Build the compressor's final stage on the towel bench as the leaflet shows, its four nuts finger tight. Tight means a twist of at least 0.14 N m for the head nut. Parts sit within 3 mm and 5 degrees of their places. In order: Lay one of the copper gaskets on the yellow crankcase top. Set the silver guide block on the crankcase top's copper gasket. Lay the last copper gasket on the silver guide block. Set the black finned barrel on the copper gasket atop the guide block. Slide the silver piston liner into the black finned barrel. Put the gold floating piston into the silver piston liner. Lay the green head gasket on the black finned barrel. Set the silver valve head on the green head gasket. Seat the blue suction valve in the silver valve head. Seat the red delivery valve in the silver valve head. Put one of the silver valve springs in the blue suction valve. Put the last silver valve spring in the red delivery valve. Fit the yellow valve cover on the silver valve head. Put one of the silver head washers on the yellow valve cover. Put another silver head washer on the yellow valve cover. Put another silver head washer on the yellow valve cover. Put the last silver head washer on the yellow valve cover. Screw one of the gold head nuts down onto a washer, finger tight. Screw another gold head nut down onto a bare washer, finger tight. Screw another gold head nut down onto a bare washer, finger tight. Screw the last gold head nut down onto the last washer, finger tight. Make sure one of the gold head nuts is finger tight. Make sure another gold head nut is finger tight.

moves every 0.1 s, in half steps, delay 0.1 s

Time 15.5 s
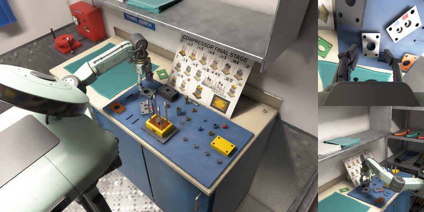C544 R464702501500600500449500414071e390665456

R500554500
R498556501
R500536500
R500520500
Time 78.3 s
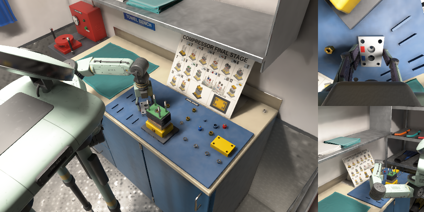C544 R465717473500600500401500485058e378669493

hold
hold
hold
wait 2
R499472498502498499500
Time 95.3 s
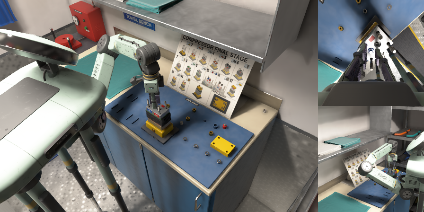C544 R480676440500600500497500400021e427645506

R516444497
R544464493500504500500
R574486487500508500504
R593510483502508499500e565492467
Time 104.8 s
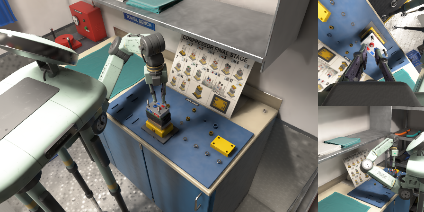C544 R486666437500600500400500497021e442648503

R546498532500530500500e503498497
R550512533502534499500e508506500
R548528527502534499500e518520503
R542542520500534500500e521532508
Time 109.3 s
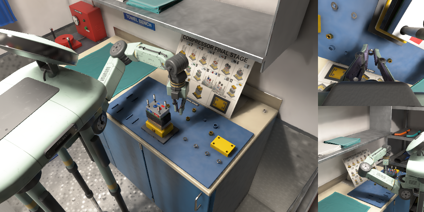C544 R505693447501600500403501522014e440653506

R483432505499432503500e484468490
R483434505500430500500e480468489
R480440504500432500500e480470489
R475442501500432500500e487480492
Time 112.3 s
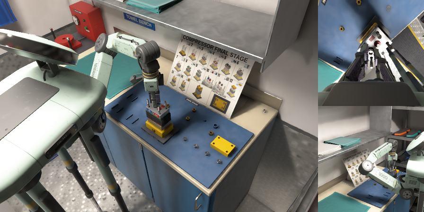C544 R480678440500600500497500400014e426645507

hold
R500502500
hold
hold
R500500500500500500514
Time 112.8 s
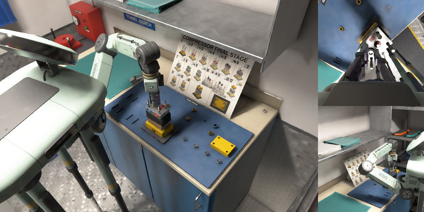C544 R480679440500600500497500400014e426646507

R500500500500500500506
hold
hold
hold
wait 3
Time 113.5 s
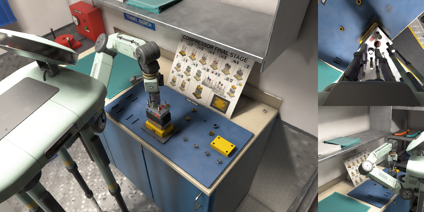C544 R480678440500600500497500400020e426646507

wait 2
R500470500
R500440500
R495436504e493474483
R484452516501498502505
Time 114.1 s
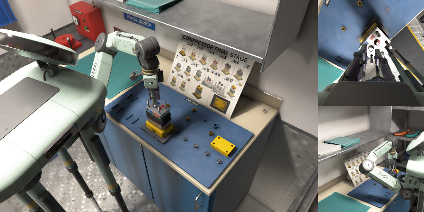C544 R480670440501600500497500400020e425642504

R464468540501494502500
R444482562500492500505
R430490576500490500500e415532531
R424494580500488500504e386518517
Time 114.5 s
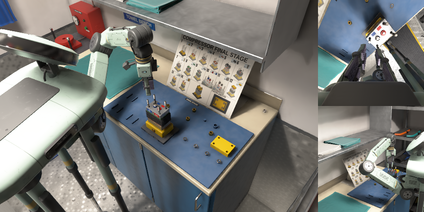C544 R470664450501600500501500400026e412646509

R424496580501488502500e361504497
R427496575501488502500e361496476
R440498563501490502500e384496469
R454498548501494502500e415494470
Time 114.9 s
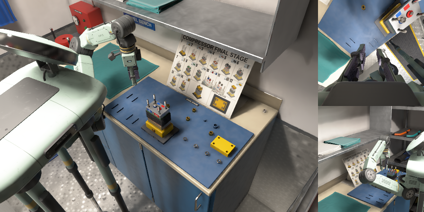C544 R454663467501600499511499401030e384647506

R477498526e457494482
hold
hold
hold
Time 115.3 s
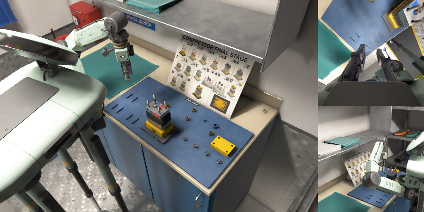C544 R450663472500600499512499401030e378646503

hold
B499498500
B498494500
B497490500
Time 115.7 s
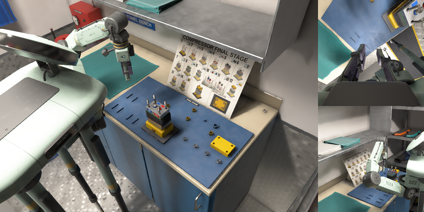C544 R451663471500600500512500401030e379646502

B496486500
B495482500
B494477500
B494474500
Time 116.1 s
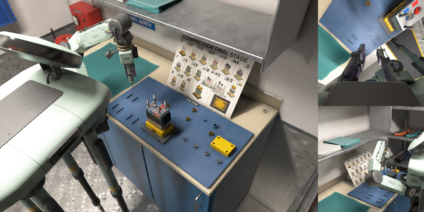C544 R456663465500600500512500401030e385646497

B493472500
B492469500
B490466500
B490463500
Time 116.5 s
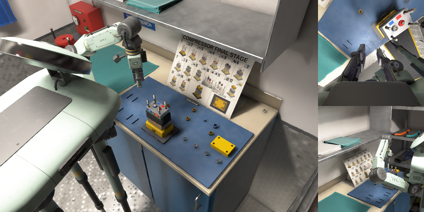C544 R467663455500600500512500401030e395646487

B489460500
B489460500
B489458500
B489457500
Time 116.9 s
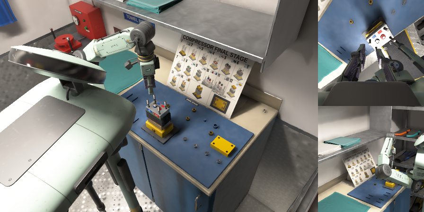C544 R480663442500600500512500401030e408646474

B488456500
B488456500
B489458500
B489458500
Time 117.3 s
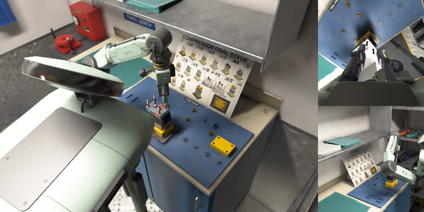C544 R494663428500600500512500401030e423646460

B489458500
B489460500
B490462500
B490465500
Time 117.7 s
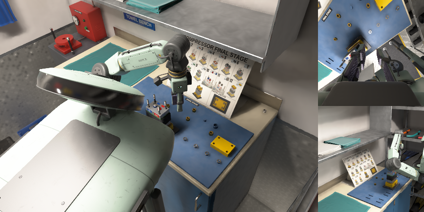C544 R508663416500600500512500401030e436646448

B491467500
B492470500
B493472500
B494476500
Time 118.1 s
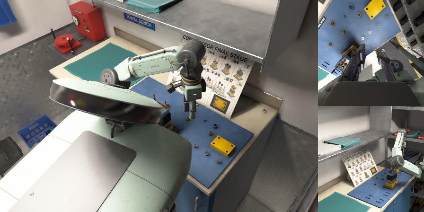C544 R518663406500600500512500401030e446646438

B494480500
B495484500
R498500501 B497488500
B498492500
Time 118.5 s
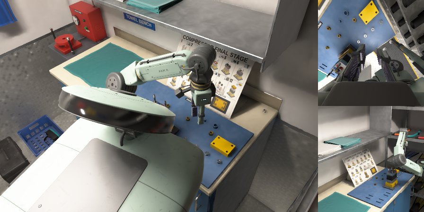C544 R523663400500600500512500401030e451646432

B499496500
hold
hold
hold
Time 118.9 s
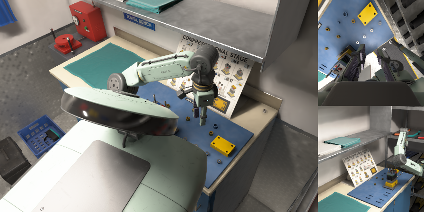C544 R524663400500600500512500401030e452646432

hold
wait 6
R518492476
R537484451500498500500
R549482436e560456490
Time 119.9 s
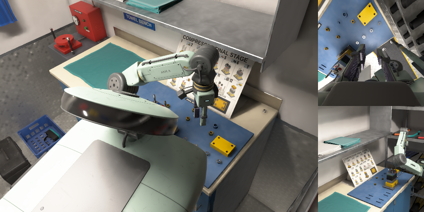C544 R527661396500600500512500401030e456641430

R553484433500496500500e588476506
R557486434e612492515
R562490430499496498500e626500513
R568498429499496498500e631504505
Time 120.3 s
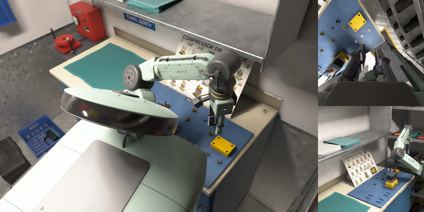C544 R539658382500600500515500401030e480638432

R574510429500496500500e635510496
R580524435498494501500e627514485
R585536444497494499500e614522483
R586550459499494498500e589524485
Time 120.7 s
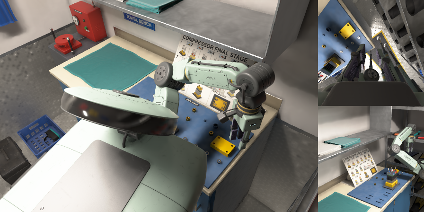C544 R555661367499600500519500402030e507640429

R587564475499494498500
R581570498499492498500
R579576517499492496500
R570578537499492496500
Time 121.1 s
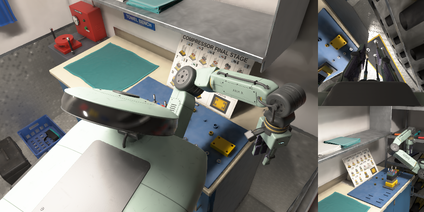C544 R574675363499600500524500403030e520646427

R564576549499492498500
R558572559499492498500e503538522
R555570569499492498500e496536522
R551568576499492498500
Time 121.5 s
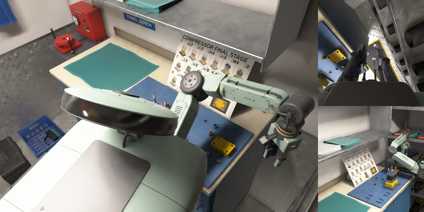C544 R588691374499600500530500405030e522654431

R550566581501492497500
R548560586501492497500
R547552590499492498500e490520514
R542542596499492498500e488508510
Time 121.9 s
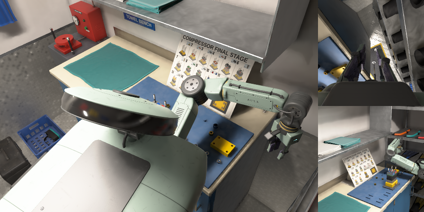C544 R599705391499600499536499407030e522662435

R539534603502492499500e493516511
R534524609502492499500e495520510
R531518612501492497500e496516508
R523510614501492497500e494510506
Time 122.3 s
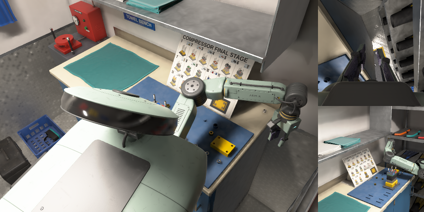C544 R607711412499600499541500409030e522666436

R517502614502492499500
R514498617502492499500
R509496615502492499500
R504490614502492499500e511500495
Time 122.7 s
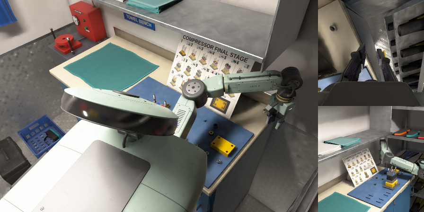C544 R611712436500600499547499412030e523668436

R500486609502492499500e512496490
R498486589501494497500e514496491
R496488568502496499500
R497492537
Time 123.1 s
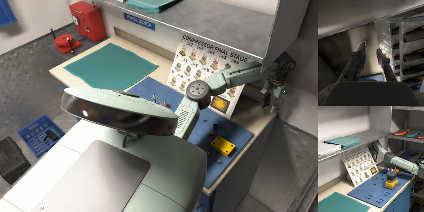C544 R612709457500600499551499414030e528667433

R497496516
hold
hold
hold
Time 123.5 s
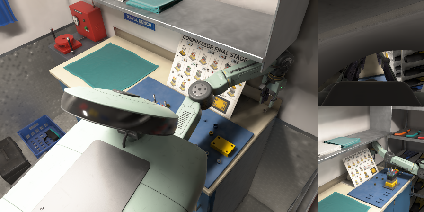C544 R611708460500600500552500414030e528667433

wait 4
R501500502
hold
hold
hold
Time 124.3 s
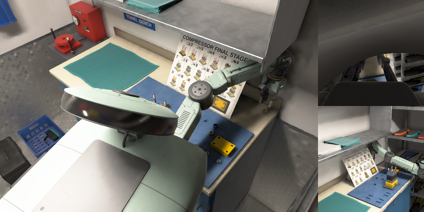C544 R611708461500600500552500414030e528667433

R499522498
R499542498
R499546498
R500540500
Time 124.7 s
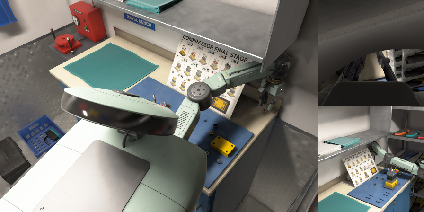C544 R611715460500600500552500414030e526671435

R500532500
R500524500
R502514499
R500504500
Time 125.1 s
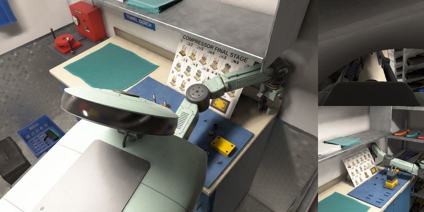C544 R611721460500600500551500414030e526674436

hold
R500498500499500498478
R500500500
hold
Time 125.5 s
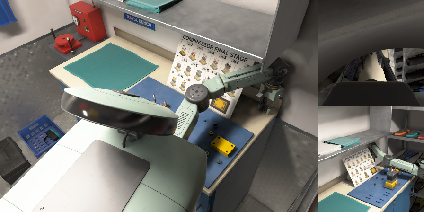C544 R611721460501600500551499414025e525674437

hold
hold
hold
hold
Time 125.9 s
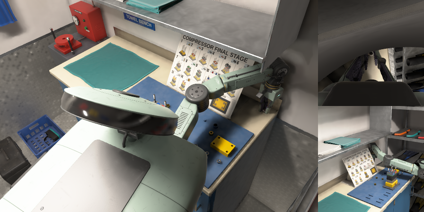C544 R611721460501600500551499414014e525674437

hold
R500482494e501484496
R500466481500504500500
R502466451500516500500
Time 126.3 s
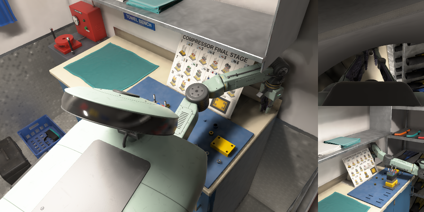C544 R611717458501600500550499414014e525671436

R501478422501524502500
R497488404501528502500e489486504
R495492397498532501500e489490504
R491492392498534501500e492494502
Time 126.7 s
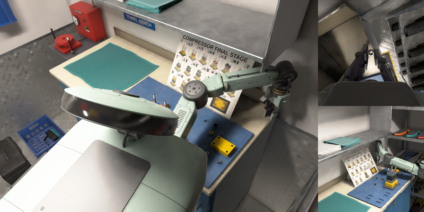C544 R611714438500600501531501405014e522669437

R489494397498534501500e494492500
R486492395498534501500e497492499
R481488393498534501500e501494497
R477484398498534501500e505490494
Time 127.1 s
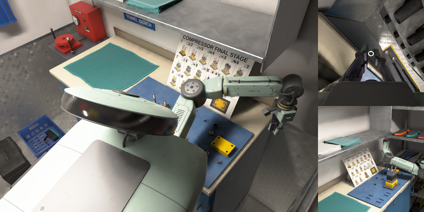C544 R608712415500600501506501400014e521667437

R475478401498534501500e508488491
R474468403498536501500e513484488
R473458408498536501500e514480485
R473446412498536501500e519474479
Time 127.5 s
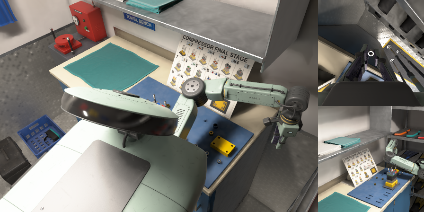C544 R602705394501600500479500402014e523663434

R475436420499536503500e520472477
R480426429499536503500e523468472
R481418433500536500500e523464468
R483416438500532500500e521464466
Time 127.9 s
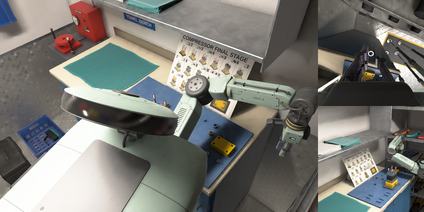C544 R597689378501600500453500412014e527656429

R484412442498532501500e522462462
R485412446499532503500e522462457
R487414452500530500500e522462456
R490430461500524500500e518468463
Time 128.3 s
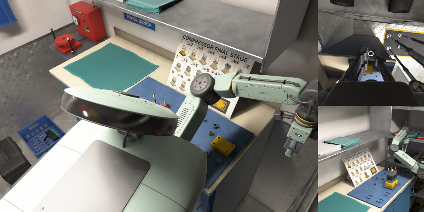C544 R594670366500600500433500425014e532647420

R493448471500518500500e512474471
R497474484500510500500
hold
R500500500
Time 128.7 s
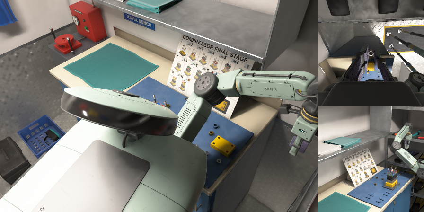C544 R593663362500600500427500432014e534644416

hold
B500501501
B495505509
B487514523
B478523538
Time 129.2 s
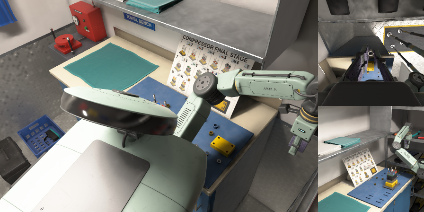C544 R590663364500600500429499430014e527644417

B472528549
B468531555
B469531553
B473528547
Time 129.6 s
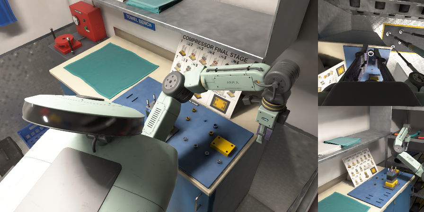C544 R563663379500600500440500420014e491644422

B480521536
B488512522
hold
hold
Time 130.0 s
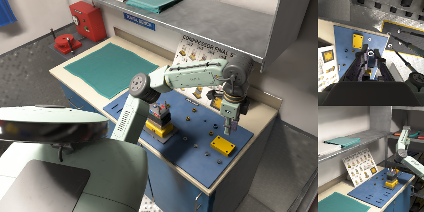C544 R545662385501600500448500415014e474644422

hold
hold
hold
hold
